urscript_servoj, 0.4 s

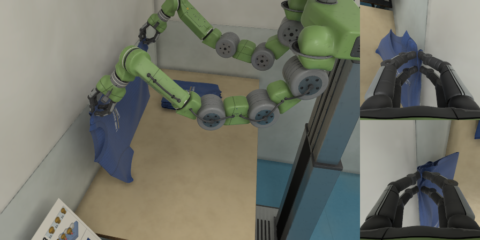R joints 11 35 52 43 152 109 -44, 760 -301 502, 64 0 -77, -77 0 -64, 0, tips 18 -4 147, 18 12 146, -18 9 146, -18 -8 147. L joints 11 43 29 63 147 118 -48, 761 298 501, 64 0 -77, 77 0 64, 0, tips 18 1 147, 18 -14 147, -18 -11 147, -18 5 147. Torso joints 840. Base. Camera 307 1113 1130, 15 -78 -61, -98 -19 1
servoj([0.1957, 0.6045, 0.9028, 0.7474, 2.6490, 1.9061, -0.7677]) # right
rq_move(255) # right
set_thumb([0.018, -0.004, 0.147]) # right
set_index([0.018, 0.012, 0.146]) # right
set_middle([-0.018, 0.009, 0.146]) # right
set_ring([-0.018, -0.008, 0.147]) # right
servoj([0.1938, 0.7511, 0.5111, 1.0983, 2.5714, 2.0666, -0.8367]) # left
rq_move(255) # left
set_thumb([0.018, 0.001, 0.147]) # left
set_index([0.018, -0.014, 0.147]) # left
set_middle([-0.018, -0.011, 0.147]) # left
set_ring([-0.018, 0.005, 0.147]) # left
set_torso([0.840])
set_base([0.000, 0.000, 0.0000])

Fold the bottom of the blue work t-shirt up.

servoj([0.1945, 0.6587, 0.8285, 0.7759, 2.7456, 1.7473, -0.6883]) # right
set_thumb([0.018, 0.025, 0.128]) # right
set_index([0.018, -0.026, 0.122]) # right
set_middle([-0.018, -0.028, 0.121]) # right
set_ring([-0.018, 0.030, 0.120]) # right
servoj([0.1918, 0.8049, 0.4505, 1.1030, 2.6832, 1.8816, -0.7393]) # left
set_thumb([0.018, -0.025, 0.128]) # left
set_index([0.018, 0.025, 0.122]) # left
set_middle([-0.018, 0.027, 0.122]) # left
set_ring([-0.018, -0.031, 0.120]) # left
set_base([0.000, 0.000, -0.0001])
